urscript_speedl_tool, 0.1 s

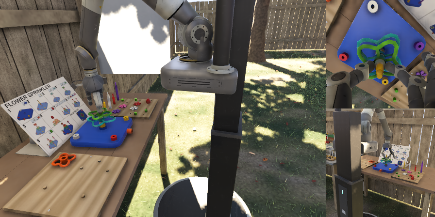R -356 417 919, 1 100 0, -43 0 90, 22, tips 0 -25 175, 30 97 175, 0 20 178, -30 97 175. Base. Camera 559, -2 43 90, 100 5 0

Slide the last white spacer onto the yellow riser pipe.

speedl(in_tool([0.000, 0.000, 0.000, 0.00, 0.00, 0.00]), a=5)
rq_move(244)
set_thumb([0.000, 0.000, 0.000])
set_index([0.000, 0.000, 0.000])
set_middle([0.000, 0.000, 0.000])
set_ring([0.000, 0.000, 0.000])
set_base([0.000, 0.000, 0.00])
